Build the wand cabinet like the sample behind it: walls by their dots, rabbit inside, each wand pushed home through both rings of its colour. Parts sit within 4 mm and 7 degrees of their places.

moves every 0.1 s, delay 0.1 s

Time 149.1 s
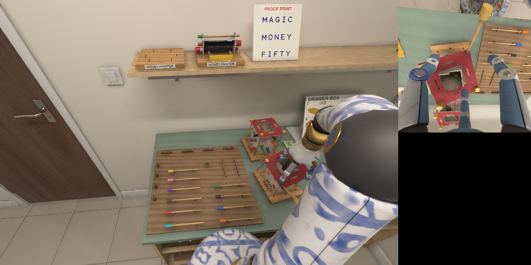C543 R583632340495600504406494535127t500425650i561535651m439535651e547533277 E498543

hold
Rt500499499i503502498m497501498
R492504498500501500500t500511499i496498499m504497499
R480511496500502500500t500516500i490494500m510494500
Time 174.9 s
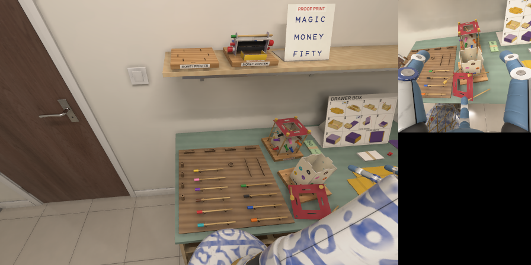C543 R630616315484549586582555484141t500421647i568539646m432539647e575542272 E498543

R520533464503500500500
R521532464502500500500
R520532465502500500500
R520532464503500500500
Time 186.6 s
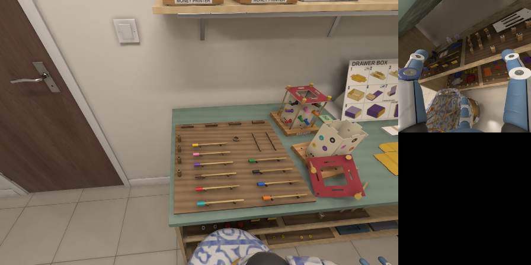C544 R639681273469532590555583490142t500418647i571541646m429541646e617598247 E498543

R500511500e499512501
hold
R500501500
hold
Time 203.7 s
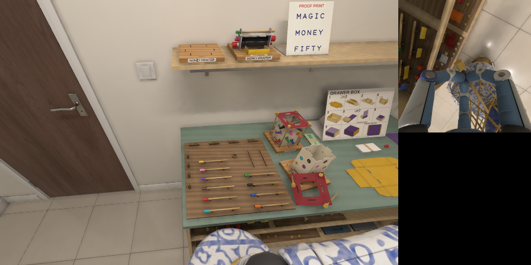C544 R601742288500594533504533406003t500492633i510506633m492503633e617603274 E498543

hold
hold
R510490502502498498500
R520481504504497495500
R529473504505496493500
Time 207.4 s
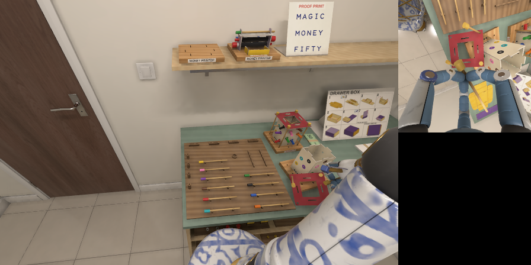C543 R617635334506596528553473580003t500492633i510506633m492503633e556534275 E498543

R470497528493477496500
R469498528493476495500
R468499526493476494500
R467499525493476494500
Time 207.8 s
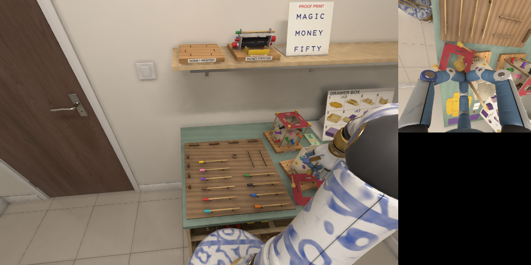C544 R603634346505598519520480596003t500492633i510506633m492503633e553535279 E498543

R467499523492476494500
R468500522492475492500
R468500521492475491500
R468499520491474490500
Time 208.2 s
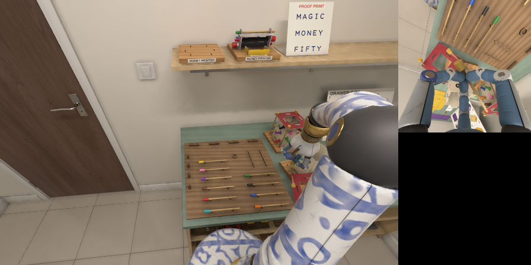C544 R589633355511599510482492598003t500492633i510506633m492503633e550536284 E498543

R469499520491474490500
R470500520491474489500
R470500520491474487500i495497497
R471499519492474486500
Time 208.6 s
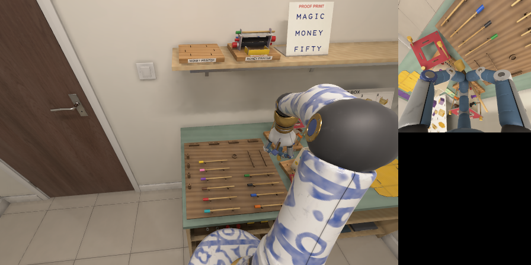C543 R576633364524597503446511583003t500492633i510506633m492503633e545538291 E498543

R473498518493476487500m505499497
R483499511495485492500
R494500504498495497500m504499497
R500500500i496497498m504500498
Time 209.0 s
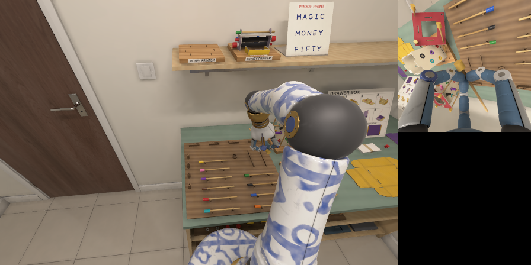C544 R567633369538592503428527564003t500492633i510506633m492503633e542539294 E498543

hold
hold
hold
hold
hold
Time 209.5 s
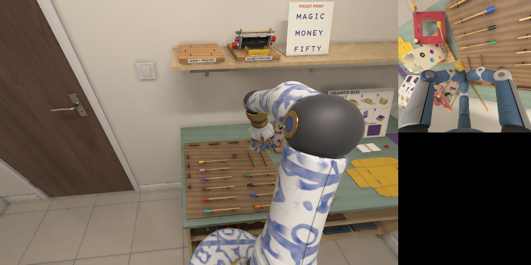C544 R567633369538592504428527564003t500492633i510506633m492503633e542539294 E498543

hold
R489500508497489493500
R477500516493479487500
R470500521492475484500e488509517
R470498521492475483500i495497497m504499497
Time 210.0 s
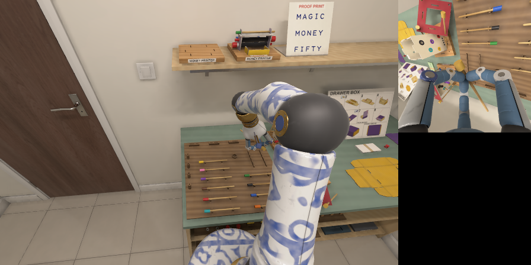C544 R560633375550586507420543542003t500492633i510506633m492503633e539541299 E498543

R470498520493476483500m505499497
R469499519493477483500i494497496
R468499519493477483500
R468499518493479483500
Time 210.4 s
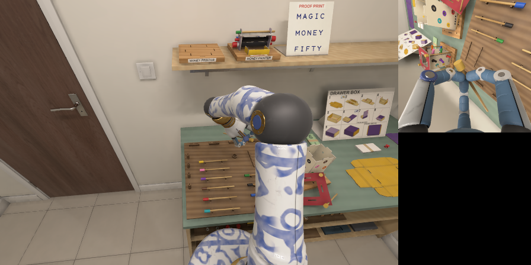C544 R547632384566573519425566509003t500492633i510506633m492503633e531545306 E498543

R466500517494479482500
R466501515494480482500
R465501514494481481500
R464502513494481481500
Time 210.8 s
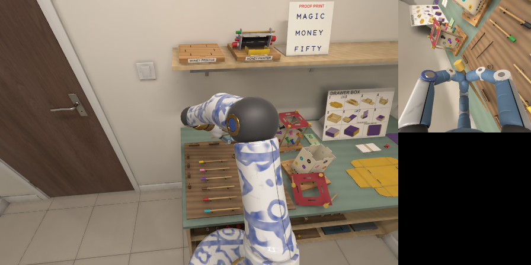C543 R532631391576556534447583482003t500492633i510506633m492503633e520552312 E498543

R463503511494482481500
R462503509494483481500
R461503508495483481500
R461504507496484481500
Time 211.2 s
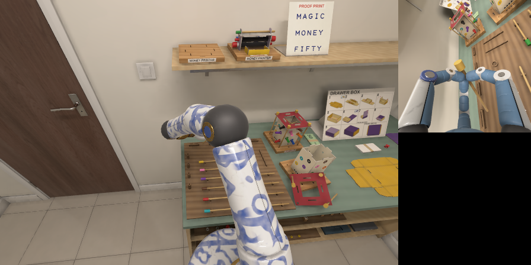C544 R516632396578537550480591464003t500492633i510506633m492503633e508559315 E498543

R460505505497485481500
R459505503497485481500e474520503
R458505500497485481500e475519501
R459506499498486482500e474519499
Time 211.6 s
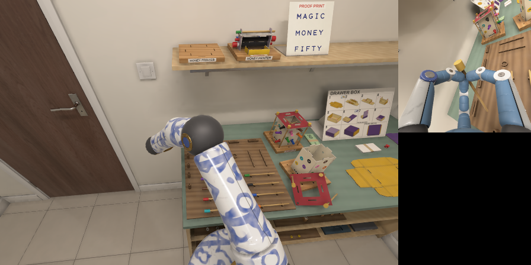C544 R498633398573518565515590458003t500492633i510506633m492503633e497567316 E498543

R460506497499487483500e474519497
R464507496500489485500i495497497m504499497e477518496
R475509496500492490500e484515498
R488510498500496495500i496497497
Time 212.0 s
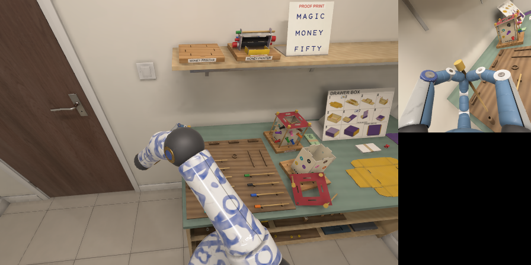C543 R483636396565504576540584462003t500492633i510506633m492503633e488575315 E498543

R496507499
hold
R501500500
hold
hold
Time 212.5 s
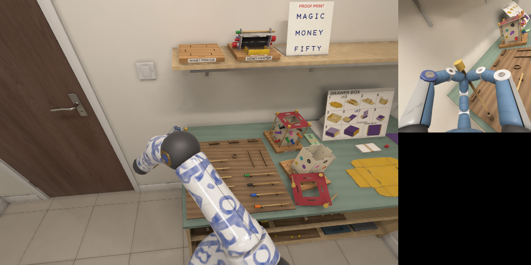C544 R482638396564503577541583462003t500492633i510506633m492503633e486576315 E498543

hold
R500502500
R500505500
R500506500
R500504500
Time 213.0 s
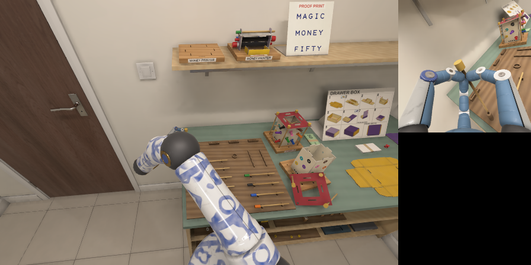C544 R482640396564503577541583462003t500492633i510506633m492503633e486578316 E498543

R500502500
hold
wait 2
R500501500
R500502500
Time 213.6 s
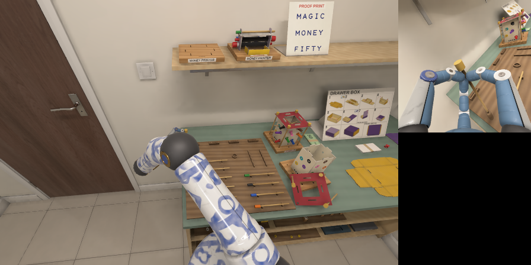C544 R482641396564503577541583462003t500492633i510506633m492503633e486578316 E498543

R500502500
R501502500
R501503500
R500503500
